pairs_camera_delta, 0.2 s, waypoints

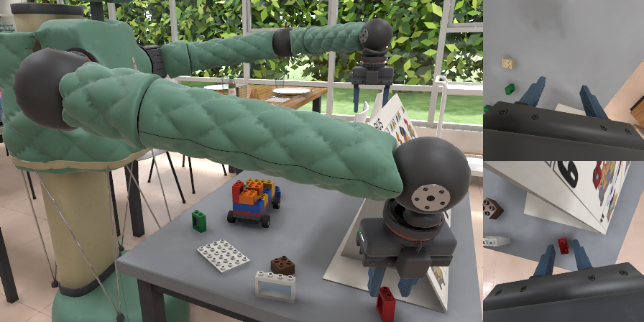R 217 184 559, 2 81 59, 100 -1 -2, 34. L 382 -156 1134, 3 95 32, 94 8 -33, 67. Base. Camera 1154, -2 -95 -32

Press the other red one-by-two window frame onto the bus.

R: position x=+0 y=+9 z=+3 | L: position x=+0 y=+0 z=+0 | base forward=+0 left=+0 turn_left=+0.0
